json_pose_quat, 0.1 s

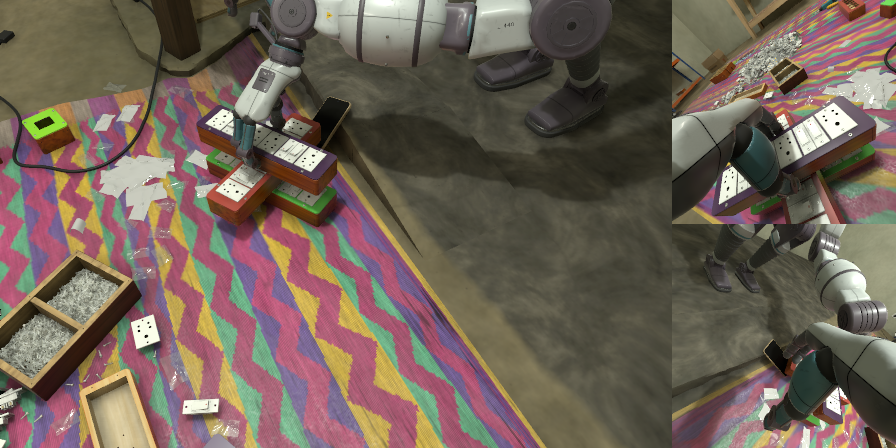R 654 -278 247, 0 0 -100, -50 87 0, 103, tips 21 -4 153, 30 119 155, 6 119 155. L 757 -19 133, -1 1 -100, -87 -50 1, 70, tips 22 -13 153, 30 -103 155, 6 -104 155. Camera 996 713 824, -30 -55 -78, -88 47 1
{"right": {"position": [0.654, -0.278, 0.247], "rotation": [0.000, -0.258, 0.966, -0.001], "gripper": 0.103, "thumb": [0.021, -0.004, 0.153], "index": [0.030, 0.119, 0.155], "middle": [0.006, 0.119, 0.155]}, "left": {"position": [0.757, -0.019, 0.133], "rotation": [0.000, -0.866, 0.501, 0.009], "gripper": 0.070, "thumb": [0.022, -0.013, 0.153], "index": [0.030, -0.103, 0.155], "middle": [0.006, -0.104, 0.155]}}

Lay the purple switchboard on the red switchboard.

{"right": {"gripper": 0.102, "thumb": [0.022, -0.003, 0.154], "index": [0.030, 0.120, 0.155]}, "left": {"position": [0.758, -0.019, 0.135], "rotation": [0.000, -0.866, 0.501, 0.010], "gripper": 0.073, "thumb": [0.022, -0.012, 0.153], "index": [0.030, -0.104, 0.155], "middle": [0.006, -0.105, 0.155]}}
